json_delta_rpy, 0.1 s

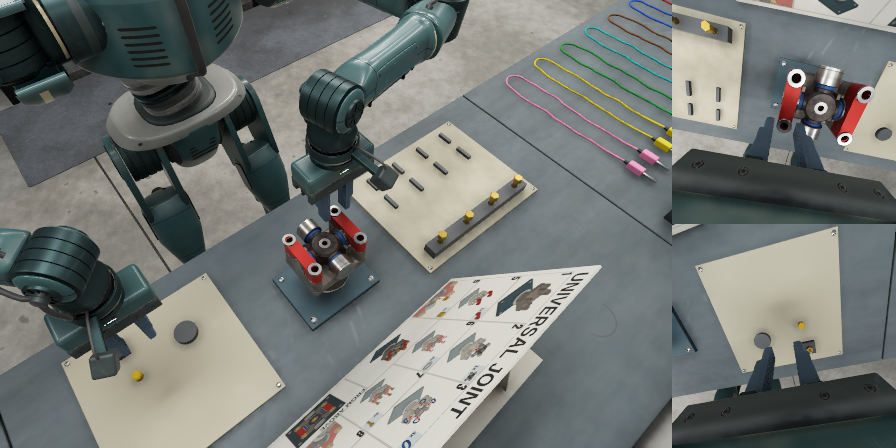R 429 -291 117, 1 0 -100, 0 -100 0, 27. L 443 46 150, 1 2 -100, -1 -100 -2, 28. Base. Camera 761 -211 716, -43 35 -83, 62 78 1

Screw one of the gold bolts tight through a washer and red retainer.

{"left": {"position": {"x": 6.8, "y": 10.0, "z": 4.7}, "grip": 0.23}}
